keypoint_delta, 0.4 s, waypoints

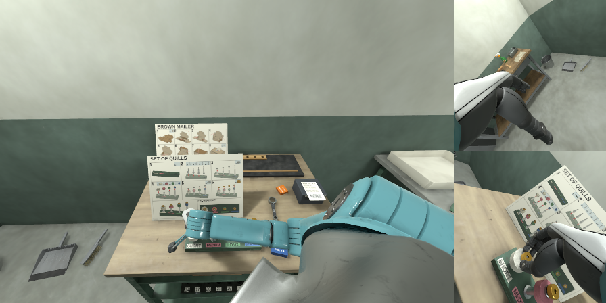R -131 622 341, 1 100 1, -44 0 90, 18, tips 15 30 123, 25 63 125, 6 63 124. L -540 311 -206, -1 100 1, 97 1 -25, 96, tips 15 12 123, 21 -106 124, 4 -106 125. Base. Head -46 36. Camera 1541, 0 59 81, 100 0 0

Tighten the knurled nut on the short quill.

R500499501514501524482501472t500500500i500500500m500499500 L500500500500500500500500500 B500500500 E501500
